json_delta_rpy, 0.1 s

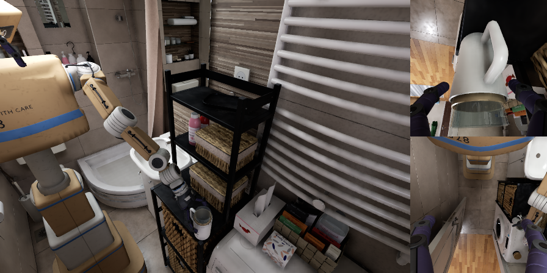R 284 10 1593, 0 0 -100, 0 100 0, 126, tips 0 -74 146, 0 74 147. L 622 402 993, 58 19 -79, -31 95 0, 90, tips 0 53 146, 0 -53 147. Camera 965 76 1710, -60 58 -55, 68 73 3

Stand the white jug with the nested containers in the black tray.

{"left": {"grip": 0.54}}
